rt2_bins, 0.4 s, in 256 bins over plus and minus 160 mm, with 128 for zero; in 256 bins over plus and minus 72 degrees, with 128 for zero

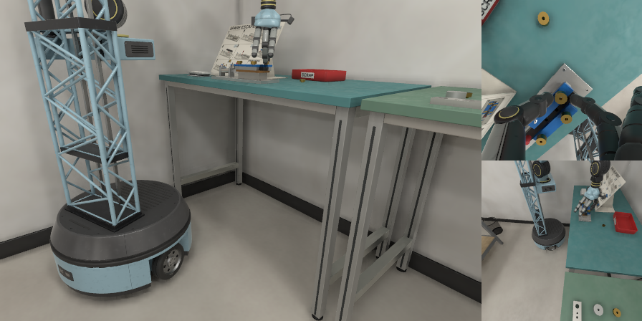R 380 -537 948, 1 0 -100, -95 -32 -1, 30, tips 0 -28 176, 30 125 157, 0 26 178, -30 125 157. Base. Camera -734 -1065 951, 81 47 -35, 50 -86 1

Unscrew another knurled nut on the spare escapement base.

0 128 128 128 128 128 128 248 128 134 127 128 129 127 128 121 128 128 128 128 128 128 128
